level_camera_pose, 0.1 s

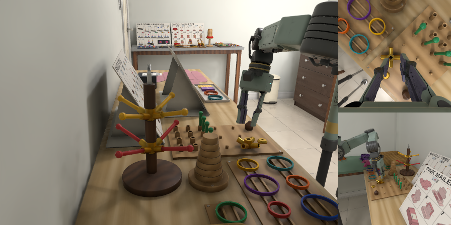R 244 310 796, -20 95 -24, -77 0 63, 28. Base. Camera 399, 0 34 94, 100 0 0
R561577449480595476423500563028 B500500500

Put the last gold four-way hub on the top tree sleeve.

R568585453482596478423500564028
